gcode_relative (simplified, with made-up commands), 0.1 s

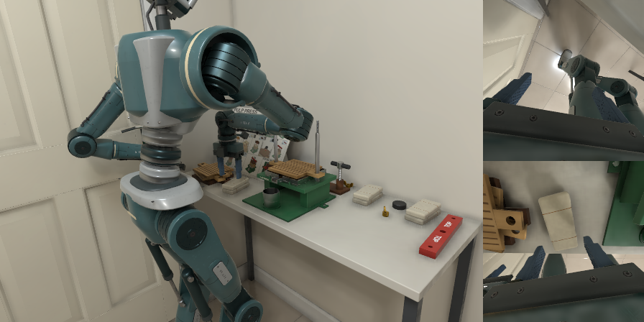R 273 93 844, 0 -1 -100, 24 -97 1, 71. L 119 270 716, -3 -11 -99, 29 -95 9, 110. Base. Camera -377 -803 1239, 59 75 -30, 77 -63 -7

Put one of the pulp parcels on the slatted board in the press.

T1 G91 G1 X0.0 Y-0.5 Z-8.9
